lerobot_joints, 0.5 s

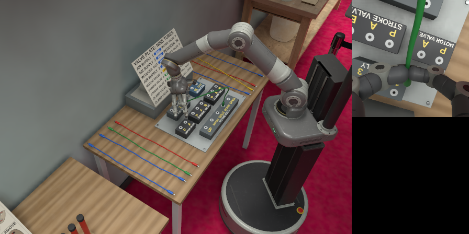R joints 30 44 -1 86 -22 81 -115, 524 -266 1017, -26 18 -95, 49 87 2, 0, tips 0 -14 158, 30 96 176, 0 5 161, -30 106 172. Torso joints 863. Base. Camera 854 1009 2344, -14 -66 -74, -98 21 0
{"j1.pos": 29.9, "j2.pos": 43.6, "j3.pos": -0.6, "j4.pos": 86.4, "j5.pos": -21.6, "j6.pos": 81.0, "j7.pos": -115.3, "grip.pos": 0, "thumb_x.pos": 0.0, "thumb_y.pos": -14.0, "thumb_z.pos": 157.8, "index_x.pos": 30.3, "index_y.pos": 95.8, "index_z.pos": 176.2, "middle_x.pos": 0.0, "middle_y.pos": 5.3, "middle_z.pos": 160.5, "ring_x.pos": -30.3, "ring_y.pos": 105.6, "ring_z.pos": 171.9, "t1.pos": 863.4, "forward.pos": 0.0, "left.pos": 0.0, "turn_left.pos": 0.0}

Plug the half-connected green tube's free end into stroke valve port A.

{"j1.pos": 38.3, "j2.pos": 50.6, "j3.pos": -6.1, "j4.pos": 86.2, "j5.pos": -17.9, "j6.pos": 95.0, "j7.pos": -114.4, "grip.pos": 0, "thumb_x.pos": 0.0, "thumb_y.pos": 3.6, "thumb_z.pos": 146.4, "index_x.pos": 30.3, "index_y.pos": 94.7, "index_z.pos": 176.3, "middle_x.pos": 0.0, "middle_y.pos": -22.6, "middle_z.pos": 139.2, "ring_x.pos": -30.3, "ring_y.pos": 107.9, "ring_z.pos": 170.3, "t1.pos": 862.7, "forward.pos": 0.2, "left.pos": 0.0, "turn_left.pos": 0.0}
